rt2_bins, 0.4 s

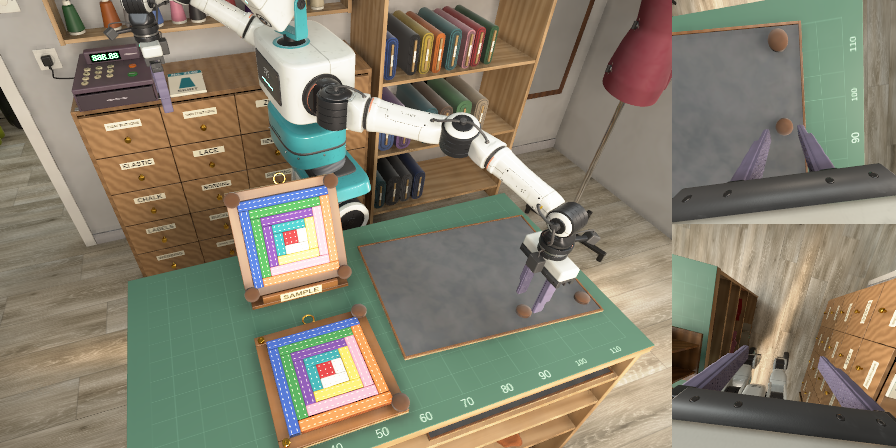R 424 -116 343, 0 0 -100, 0 -100 0, 128. L -244 743 63, 0 0 -100, 11 99 0, 50. Base. Camera 474 1168 939, -31 -67 -68, -91 42 0

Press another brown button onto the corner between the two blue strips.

0 128 128 128 128 128 128 0 124 128 120 128 128 128 156 128 128 128
